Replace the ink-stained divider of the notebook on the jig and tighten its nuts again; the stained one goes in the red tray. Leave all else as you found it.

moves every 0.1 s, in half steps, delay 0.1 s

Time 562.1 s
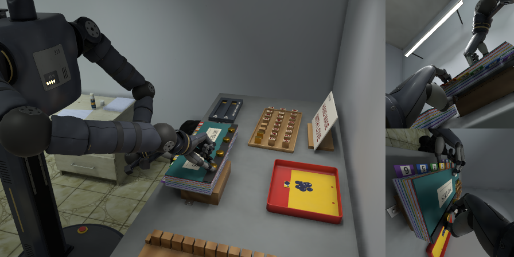C527 R513631464570571498503500600007t515532623i515564625m507544569r490540561l479540555e422567396 L495640500593519470482598506035t515477624i523428625m506428624r489457556l478458551e448619587

R500500500500508500500t506540478i509458474m500500497l500500498
R497502501500510500500t506543474i510455470m500500497r500501497l500500498e514460509
R496500501500512500500i510455471m500500497l500501498e502494501
R496500499500514500500i510454470m500500497r500501498l500501498
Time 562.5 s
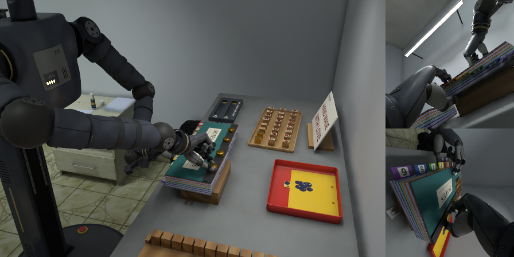C527 R513631464570571494509500600007t515533623i515565624m507544565r490541558l478541553e423562397 L495640500593519470482598506034t515477624i523428625m506428624r489457556l478458551e448619587

R498500499500518500500m500501498
R499500502500526500500e476584497
R499500502500534500500t508540476i510452470r500501499
R500498500498540499500
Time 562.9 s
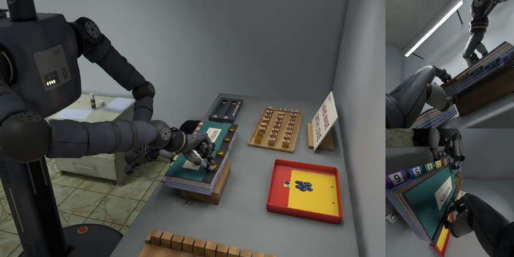C527 R513631464569571486521500598007t513533622i515566624m507545563r490542556l478541551e420572396 L495640500593519470482598506034t515477624i523428625m506428624r489457556l478458551e448619587

R502498501498540499500
R501498498498528499500t510541476
R499498496498514499500
hold
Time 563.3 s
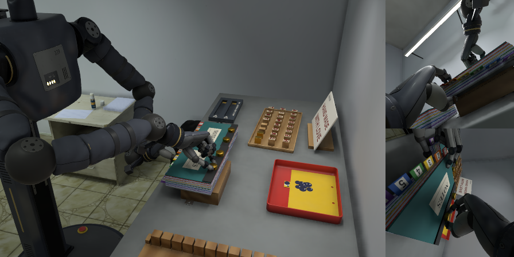C527 R513631464563571470544499590007t511533622i516566623m507545563r490543556l478541551e419585399 L495640500593519470482598506035t515477624i523428625m506428624r489457556l478458551e448619587

Rt512541475i509453472
hold
Rt512540477i508455475
R499498496t511534483i507461481
Rt508525490i504471489
R501498498t503510497i501488497
Rt500501499i501501500
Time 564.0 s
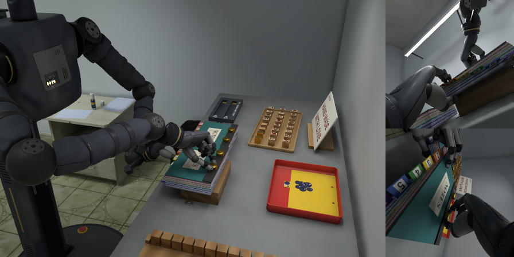C527 R513631465563571469545499589008t512532623i516565624m507545563r490543556l478541551e419586400 L495640500593519470482598506035t515477624i523428625m506428624r489457556l478458551e448619587

R501500496t500501499i500503500
R503500499t500499499i500503500
Rt500498500i500503500
Rt500497500i500503500
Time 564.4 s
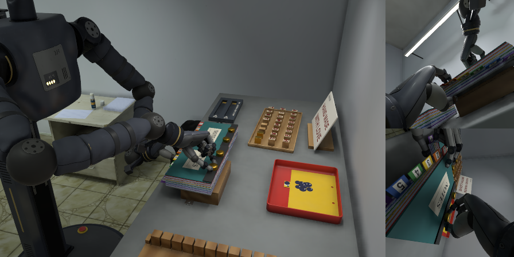C527 R513631464563571468546500589012t512530622i516568624m507545563r490543556l478541551e419586400 L495640499593519470482598506035t515477624i523428625m506428624r489457556l478458551e448619587

Ri500503500
hold
Rt500499500m500500501r500500501
Rt500498500l500500501
